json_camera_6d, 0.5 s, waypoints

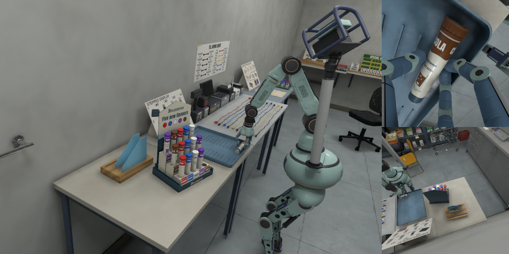R 349 126 1808, -8 90 43, 86 28 -42, 22, tips 0 -39 147, 7 4 147, -8 4 147. Base. Camera 853, 11 -90 -41
{"arm": {"position": [0.349, 0.126, 1.808], "rotation": [0.499, -0.333, 0.800, 0.862, 0.281, -0.421], "gripper": 0.022, "thumb": [0.000, -0.039, 0.147], "index": [0.007, 0.004, 0.147], "middle": [-0.008, 0.004, 0.147]}, "base": [0.000, 0.000, 0.000]}

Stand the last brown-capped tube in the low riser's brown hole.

{"arm": {"position": [0.349, 0.128, 1.808], "rotation": [0.507, -0.331, 0.796, 0.858, 0.284, -0.428], "gripper": 0.019, "thumb": [0.000, -0.039, 0.147], "index": [0.006, 0.004, 0.147], "middle": [-0.005, 0.003, 0.146]}, "base": [0.000, 0.000, 0.000]}
